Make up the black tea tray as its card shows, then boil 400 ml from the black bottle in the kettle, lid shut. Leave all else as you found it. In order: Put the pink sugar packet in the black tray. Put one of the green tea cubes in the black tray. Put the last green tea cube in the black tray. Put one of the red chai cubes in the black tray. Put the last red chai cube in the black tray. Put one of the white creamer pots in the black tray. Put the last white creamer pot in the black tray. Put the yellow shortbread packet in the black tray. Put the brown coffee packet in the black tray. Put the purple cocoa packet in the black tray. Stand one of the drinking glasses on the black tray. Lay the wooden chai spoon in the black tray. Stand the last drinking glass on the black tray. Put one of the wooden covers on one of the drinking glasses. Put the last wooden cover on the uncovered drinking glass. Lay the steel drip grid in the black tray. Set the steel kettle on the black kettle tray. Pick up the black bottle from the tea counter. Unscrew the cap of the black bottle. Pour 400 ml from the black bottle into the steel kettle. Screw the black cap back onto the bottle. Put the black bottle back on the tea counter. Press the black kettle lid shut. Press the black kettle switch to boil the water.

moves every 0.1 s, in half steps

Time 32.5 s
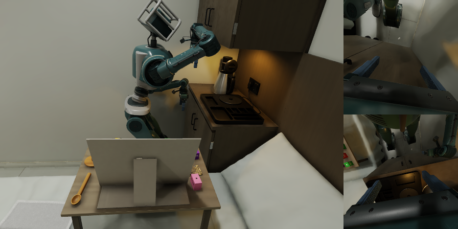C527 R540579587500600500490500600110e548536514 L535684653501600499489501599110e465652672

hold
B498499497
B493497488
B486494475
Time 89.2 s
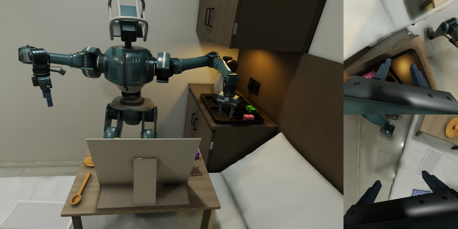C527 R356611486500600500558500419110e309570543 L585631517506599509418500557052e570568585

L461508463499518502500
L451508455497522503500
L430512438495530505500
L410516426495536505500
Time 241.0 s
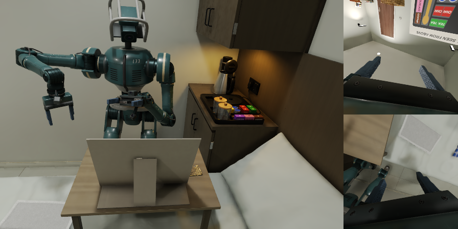C527 R379626466500600500423500436082e323567515 L454591448468477408595491469104e504655540

L509600551553486507500
L505574536538490502500e473510555
L504548522523494500500
L503522510511496501500
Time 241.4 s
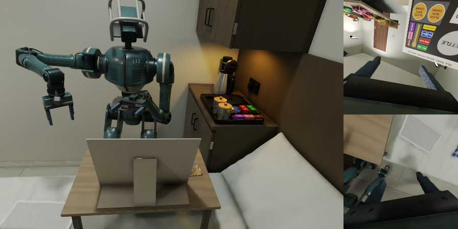C527 R379626466500600500423500436082e323567515 L455605455474499403597500474104e497658553

hold
L498500501502500499500
hold
hold
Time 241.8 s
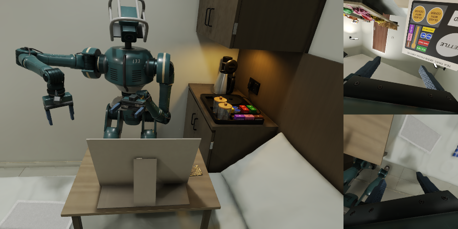C527 R379626466500600500423500436082e323567515 L454605455474500403597500474104e496658554

hold
hold
L502500499
hold
L502500499
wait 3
B500500505
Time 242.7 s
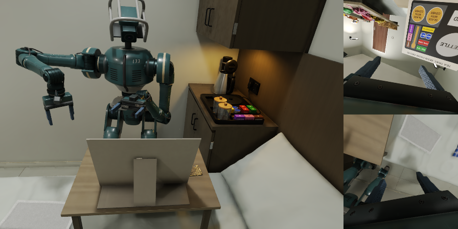C527 R379626466500600500423500436082e323567515 L455605455474500403597500474104e497658554

B500500513
B500500523
B500500532
B500500540
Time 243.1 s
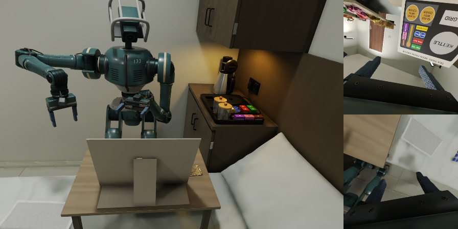C527 R385626462500600500427500432082e327567509 L462605456480500402598500480104e498658557

B500500549
B500500557
B500500564
B500500569
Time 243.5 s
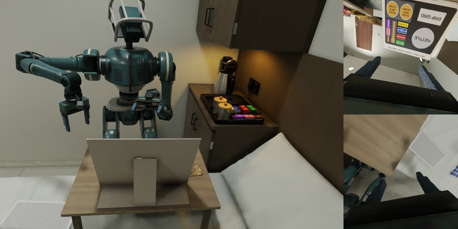C527 R401626456500600500437500423082e339567491 L478605460493500400600500493104e500658567

B500500575
B500500579
B500500581
B500500584
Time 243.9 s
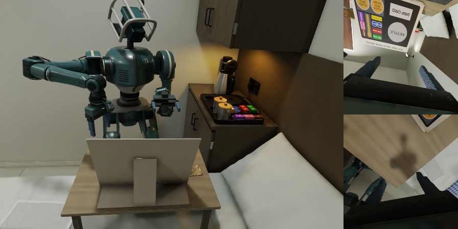C527 R432626450500600500458500409082e361567471 L505605473518500402598500518104e500658580

B500500584
B500500584
B500500583
B500500581
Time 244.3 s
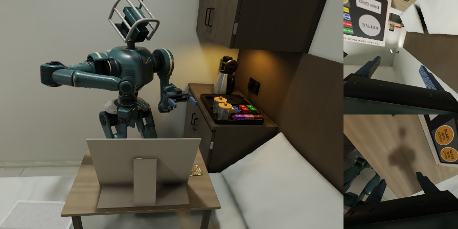C527 R463626452500600500481500402082e389567454 L528605492542500409591500542104e497658595

B500500577
B500500572
B500500567
B500500560
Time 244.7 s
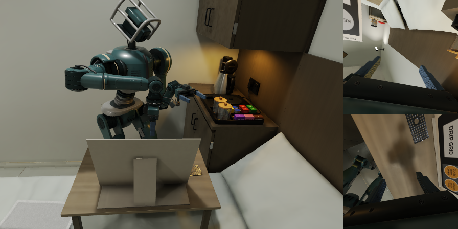C527 R489626459500600500503500400082e416567446 L544605513560500420580500560104e492658607

B500499554
B500499546
B500500537
B500500528
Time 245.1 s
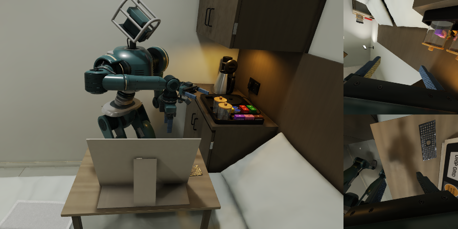C527 R504626467500600500517500401082e434567444 L551605527571500429571500571104e487658613

B500500519
B500500509
hold
hold
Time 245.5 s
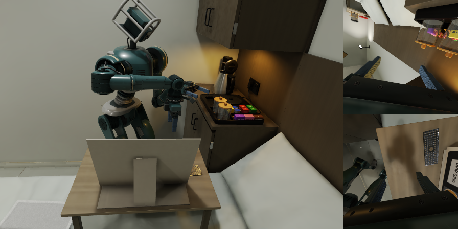C527 R508626469500600500520500402082e438567444 L553605531573500432568500573104e485658615

R506506490
R516514475
R529528453
R539536436
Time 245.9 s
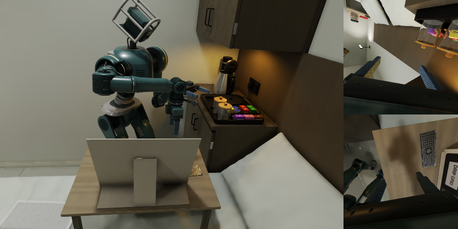C527 R511629464500600500520500402082e440568444 L553605531573500432568500573104e485658615

R542538431
R538532440
R528524457
R520518468
